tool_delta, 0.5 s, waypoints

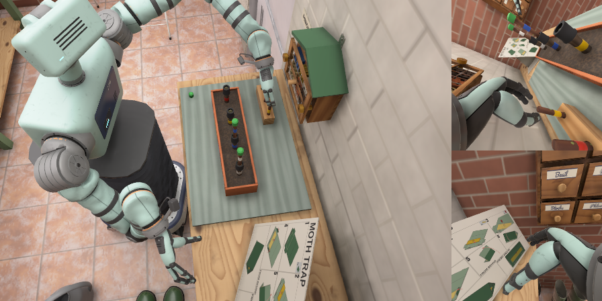R -92 812 102, 74 66 -9, -14 2 -99, 81, tips 13 -10 103, 18 89 104, 3 90 105. L 141 907 650, 30 94 -17, -7 20 98, 28, tips 13 -19 104, 20 -60 105, 6 -60 105. Base. Camera 1857, -2 90 44, 100 2 0

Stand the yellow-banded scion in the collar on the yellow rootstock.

R500500500500500500500 L504502512500500500496t500497500i500502500m500501500 B500500500
